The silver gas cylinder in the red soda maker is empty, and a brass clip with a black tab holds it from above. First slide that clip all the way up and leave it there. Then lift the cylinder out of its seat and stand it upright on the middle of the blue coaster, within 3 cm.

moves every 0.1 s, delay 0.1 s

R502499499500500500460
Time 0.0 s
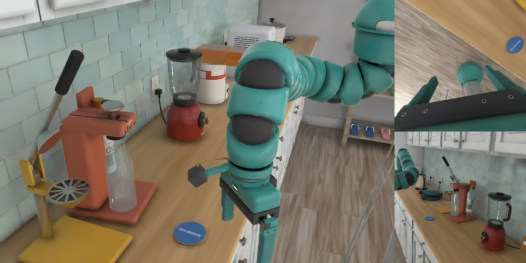C527 R522612367500600500461500592110e541554417

R496499500498499501460
R486499501495497501460
R474499504491495502460
R465499506487494503463
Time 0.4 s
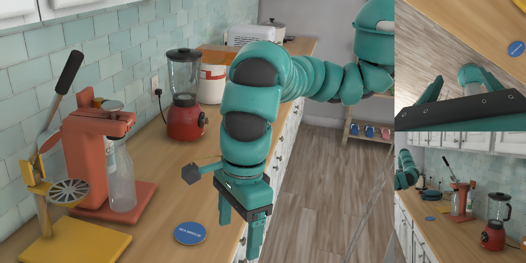C527 R518612367499600495458504591072e539555419

R457498509485493505500
R452497512483493506500
R449496517483495507500
R448494520483497508500e485534531
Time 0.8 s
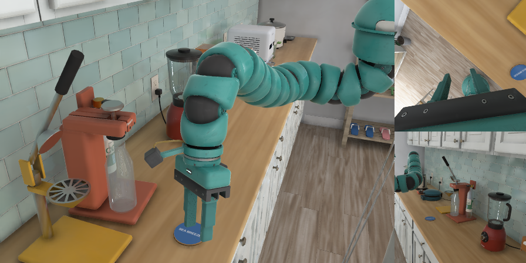C527 R499611371494596473449520583045e532561431

R451492525485500510500e492536526
R453492530487504511500e497535521
R459491533490507511500e502530513
R469491531493508510500e508527502
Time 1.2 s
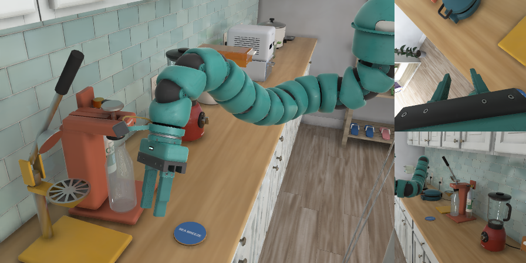C527 R478608383480587455446529579045e528575443

R475491530495510509500e510523493
R479491531496512509500e512521484
R481492535498514508500e511520479
R483491539499516509500e510516480
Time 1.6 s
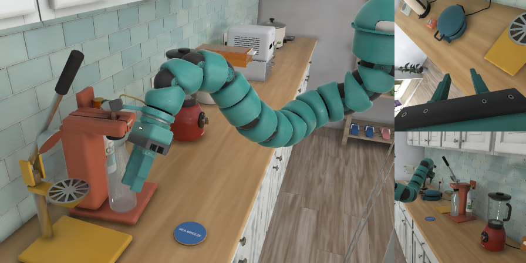C527 R467604397463580452455530584045e532585441

R485489542500517509500e509511485
R487488547500517509500e511506492
R489488551501518508500
R492488554502518507500
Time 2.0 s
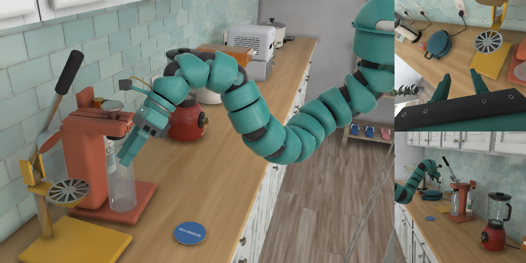C527 R460601417443573462473526593045e536590436

R495487556503517506500e503497502
R499488558504515505500e502496505
R503488559505514503500e499493508
R506489559505513501500e499490511
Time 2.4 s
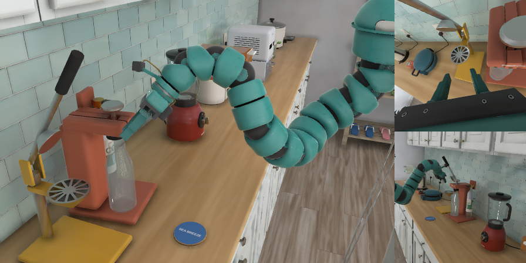C527 R458597441431569480492521597045e538590437

R509491558506512500500e498488512
R512491558507511499500e494490514
R513491557507510498500e493490517
R508492557506510498500e490491524
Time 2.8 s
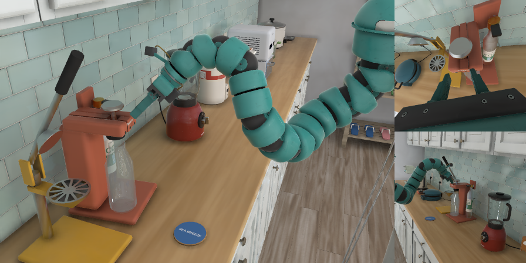C527 R462594466430571497509513599045e538586442

R500494558506510499500
R486497552505509500500
R470500541503507500500
R465503526502504501500
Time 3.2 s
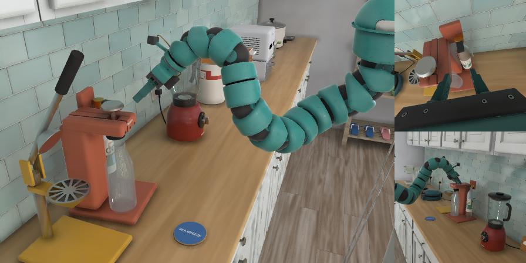C527 R458592489431572512522505597045e533584454

R470503514500502502500
R482500504
R493499498
hold
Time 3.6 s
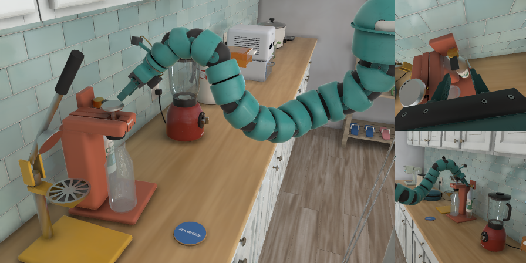C527 R447594496431571514525505597045e527586468

R501498497500500501500
hold
R500499499
R492501498
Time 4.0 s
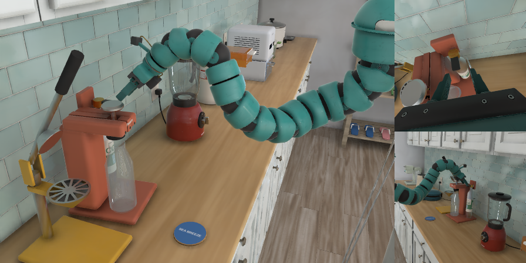C527 R447594495431571514525505597045e527586468

R484505497
R479510498
R479513499500499501500
R483514501
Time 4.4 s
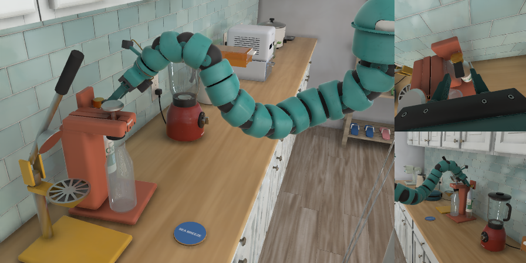C527 R440597495431571514525505597045e524587472

R488512500
R495506500
hold
hold
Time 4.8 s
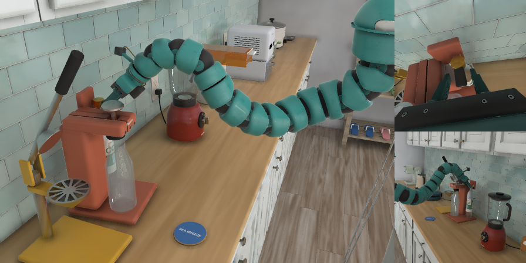C527 R435601495430570514525505597045e522589475

hold
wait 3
R503498499
R503497498
hold
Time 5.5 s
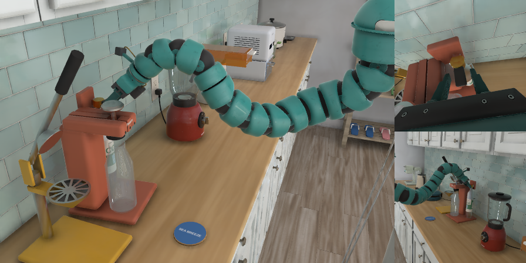C527 R435601495430570514524505597045e523590475

hold
R502499500
hold
R502499500500500500460
R502499499500500500460
R502499499501500500460
hold
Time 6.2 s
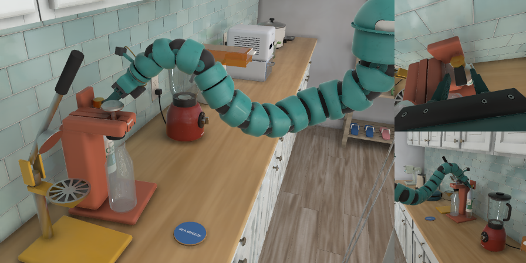C527 R435601495430570514524505597045e523590475

R501498499500500500500
R501498500500500500473
hold
hold
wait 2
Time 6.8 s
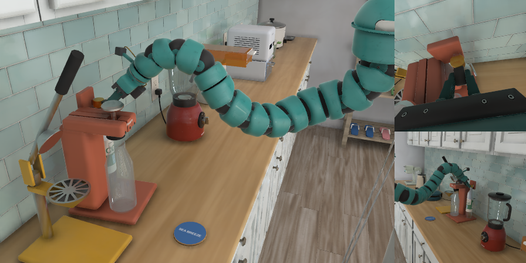C527 R436601495431571514525504597024e522590475

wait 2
R501493499
R501487499
R501482499
R502479498
R503475498
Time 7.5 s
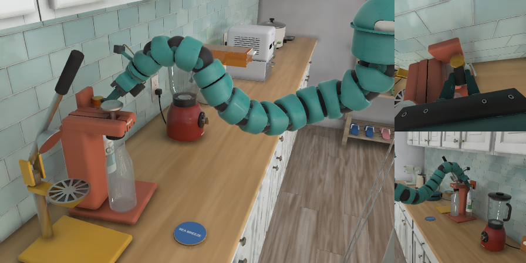C527 R435599495432572514524504597024e522587476

R502476498
R502482498
hold
hold
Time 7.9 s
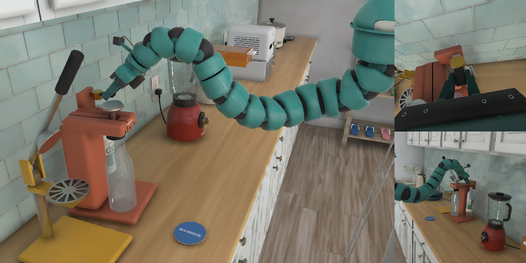C527 R435594495432572514524504597024e521583477

hold
R504495499500500500500
hold
hold
hold
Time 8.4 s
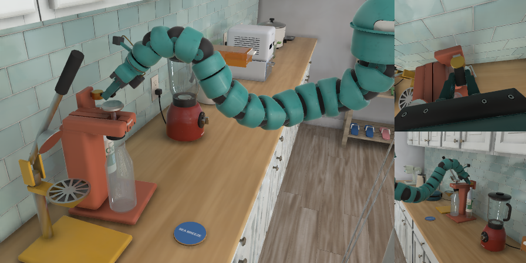C527 R435594495432572515524503597023e521583477

R502498499500500501522
hold
hold
hold
hold
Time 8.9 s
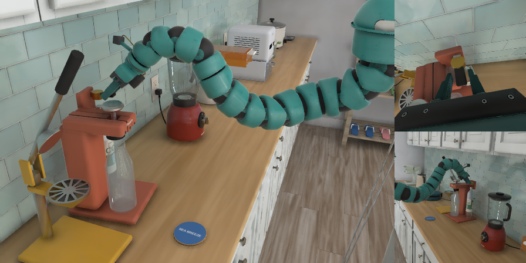C527 R436593495432571515524503597045e521583477

hold
hold
hold
R510493497499500502522
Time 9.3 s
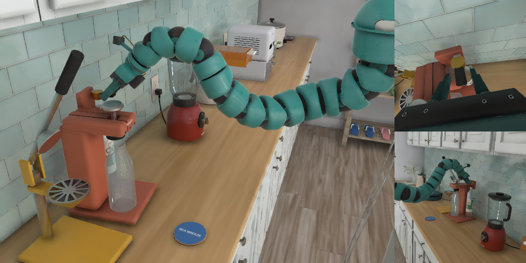C527 R435594495432571515524504597045e521583477

R518487495499499502500
R522486498500494502500
R520487503501489502500
R512492508501485502500
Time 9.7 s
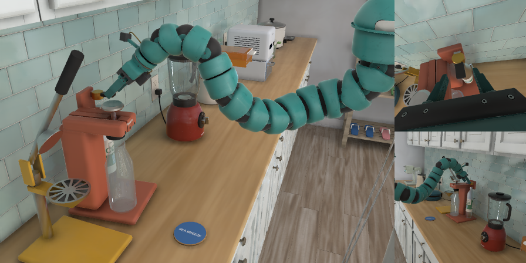C527 R441590494429570512521505598067e524583474

R503497512502482502500
R498502512502481503500
R497504511501481503500
R497507510501481504500
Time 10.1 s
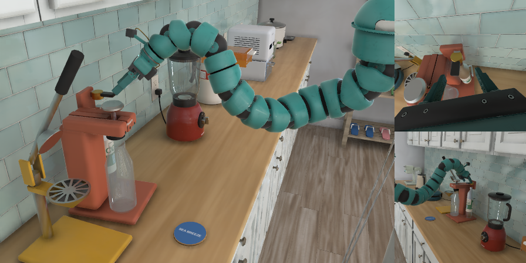C527 R443589498426567496497503600067e526584486

R498512510500481504500
R498520507499482505500
R499526506498482506500
R499534503498483506500
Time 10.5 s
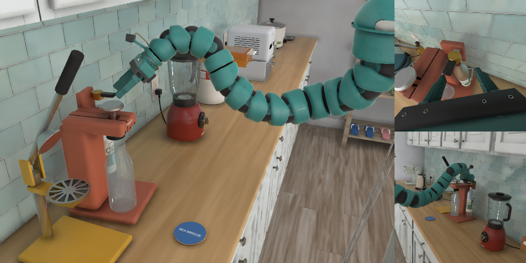C527 R441595502426564477471501596068e529589504

R501536502498484506500
R502531500498488506500
R502524499498491505500
R502513497
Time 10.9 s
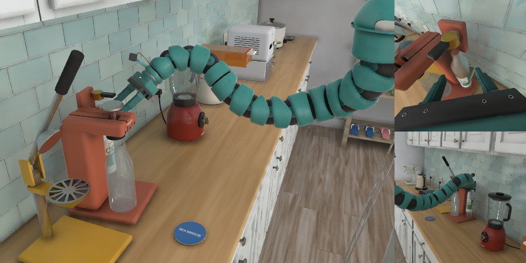C527 R440609504428557459451500587067e532600514

hold
hold
R502498500
hold
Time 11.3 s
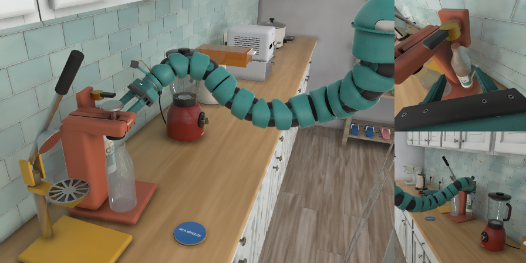C527 R440613503429555456447500585067e533603515

hold
R494504496
R487510493501499500500e497494507
R483514490
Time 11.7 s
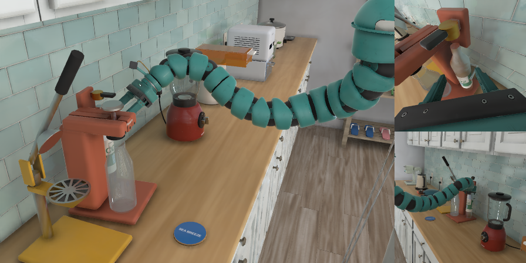C527 R438614503429555456447500585067e532603515

R483515489
R484514488
R486512489
R488511491
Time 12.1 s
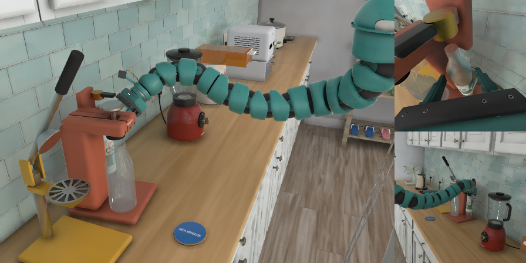C527 R430621498430555456446500584067e529600517

R490507493
R495504495
hold
hold
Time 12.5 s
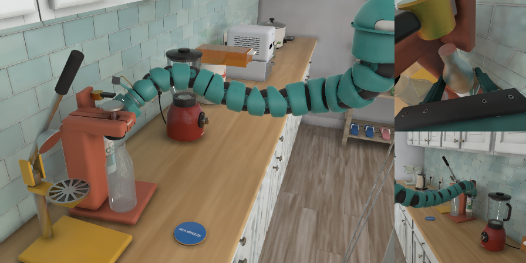C527 R426624496429555456447500585067e526599517

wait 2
R502499499500500500460
R502499499500500500460
R502499499500500500460
hold
R501498500500500500460
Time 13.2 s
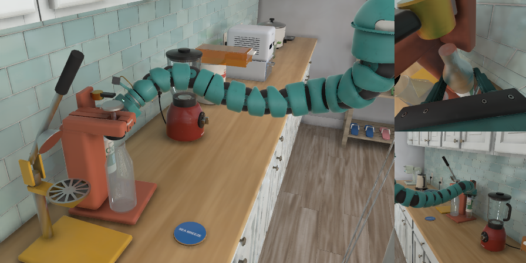C527 R427624496429555456447500585057e526600517

R501498500500500500490
R501498500500500500490
R501498500500501500490
hold
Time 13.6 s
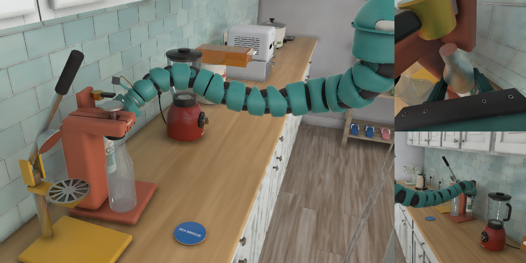C527 R427624496430555455446500584057e526599517

hold
R501498500500500500500
hold
hold
R501493499
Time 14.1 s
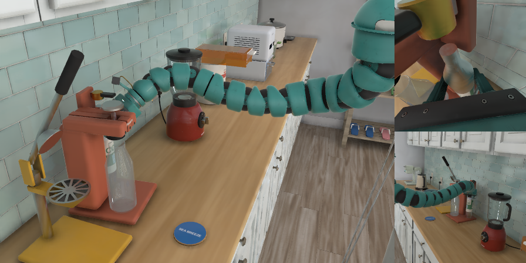C527 R427624496430555456447500584057e526599517

R502488499
R507485497
R514485495
R524489491
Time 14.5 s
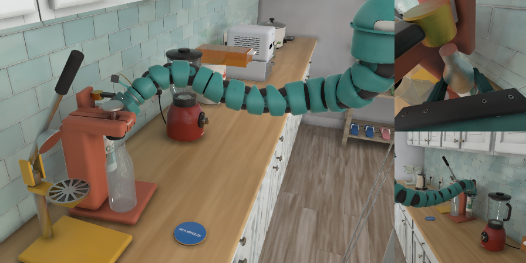C527 R427622496430557456447500585057e527598517

R531491489e516518476
R532492488500501502500
R529493490500504502500
R526495490500507502500
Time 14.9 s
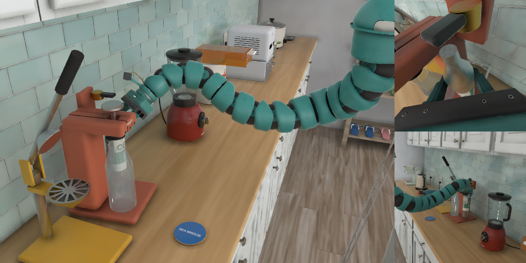C527 R438619493429556457448500585057e533605505

R523496491500511501500e511505444
R522496492499514501500e511501443
R521496493499517501500
R521497493500518501500
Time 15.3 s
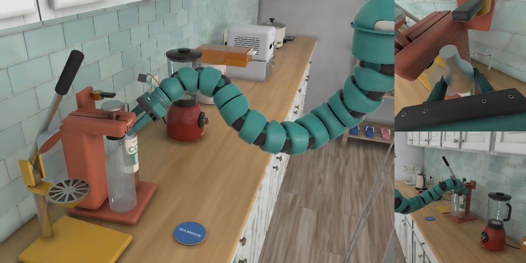C527 R448619490423556468461499592057e537608482

R519498493500518501500
R519496494499518501500e512510459
R520495493499519501500e512513461
R521494491499519501500e514510461
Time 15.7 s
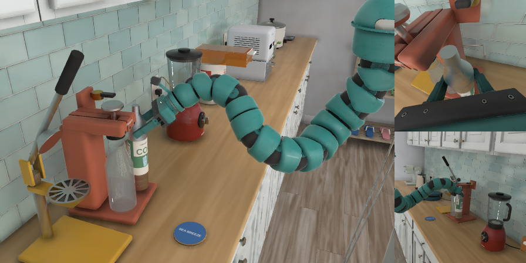C527 R456620489418557489487499599057e542610461

R523494488500519502500e518506457
R525495484500519502500e522506455
R529495478500520501500e523507454
R531495472499520501500e527508453
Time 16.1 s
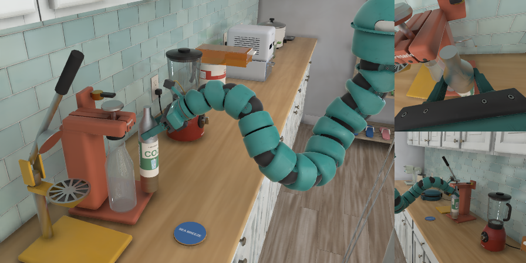C527 R465619485418556513515499599057e549614443

R534494465500518502500e531509453
R536494459500516502500e534509454
R535494453500513502500e534509458
R533495451500511502500e533509462
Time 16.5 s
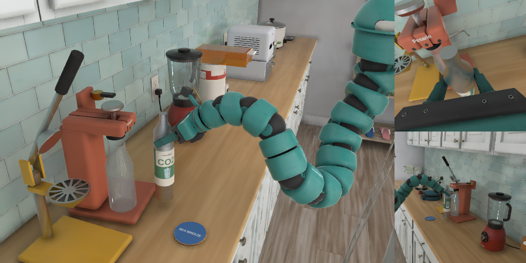C527 R478619471425557533540499592057e561617423

R532495453500509502500e529509468
R530496455500508502500e527508471
R525501461501507501500e525510477
R519508469501505501500e521512485
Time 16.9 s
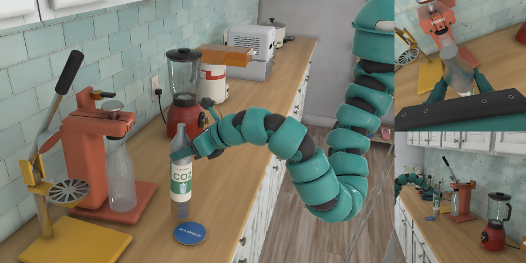C527 R491618452430556543552500585057e573620409

R513511481500503502500e516513494
R507511491e511512500
R504506497e505507501
Re501502500
